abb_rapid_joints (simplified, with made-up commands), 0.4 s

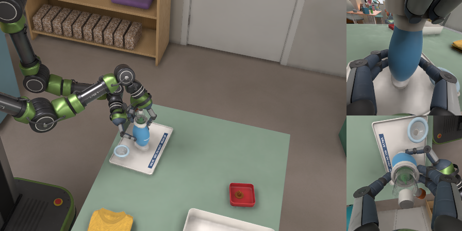R joints -39 38 72 -28 -82 -135, 612 143 1012, -1 0 -100, -99 15 1, 50, tips 0 -33 145, 12 34 146, -12 34 147. L joints 14 1 81 81 -82 2, 604 147 921, 86 -47 -23, -48 -88 1, 54, tips 0 35 144, 12 -37 146, -12 -37 146. Torso joints 688. Base. Camera 954 -1142 2414, -11 69 -72, 98 21 5
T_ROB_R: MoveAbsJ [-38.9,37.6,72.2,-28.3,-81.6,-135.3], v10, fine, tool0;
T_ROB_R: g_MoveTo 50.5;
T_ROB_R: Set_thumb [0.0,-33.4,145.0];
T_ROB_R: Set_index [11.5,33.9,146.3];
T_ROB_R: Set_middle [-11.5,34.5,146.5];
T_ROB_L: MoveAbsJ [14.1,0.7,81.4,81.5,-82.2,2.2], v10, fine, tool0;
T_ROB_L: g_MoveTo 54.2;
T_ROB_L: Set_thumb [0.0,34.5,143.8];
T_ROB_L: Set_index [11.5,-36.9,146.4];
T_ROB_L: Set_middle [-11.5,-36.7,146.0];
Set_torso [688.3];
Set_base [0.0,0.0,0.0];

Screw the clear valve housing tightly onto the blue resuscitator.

T_ROB_R: MoveAbsJ [-40.4,50.6,48.1,-40.1,-106.5,-83.6], v300, fine, tool0;
T_ROB_R: g_MoveTo 34.3;
T_ROB_R: Set_thumb [0.0,-12.7,139.6];
T_ROB_R: Set_index [11.5,17.1,142.7];
T_ROB_R: Set_middle [-11.5,16.1,143.0];
T_ROB_L: MoveAbsJ [14.1,0.8,81.2,81.6,-82.2,2.3], v10, fine, tool0;
T_ROB_L: g_MoveTo 39.4;
T_ROB_L: Set_thumb [0.0,5.8,134.9];
T_ROB_L: Set_index [11.5,-12.6,140.8];
T_ROB_L: Set_middle [-11.5,-11.2,139.8];
Set_base [-0.2,0.2,0.0];
